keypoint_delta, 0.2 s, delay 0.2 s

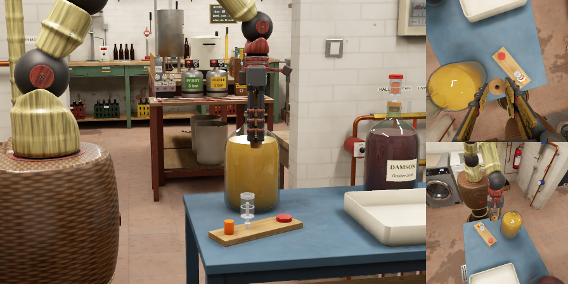R 115 272 1484, 0 100 -1, -12 -1 -99, 39. Camera 527, 0 20 98, 100 1 0

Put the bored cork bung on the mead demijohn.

R484421560498501496499501507
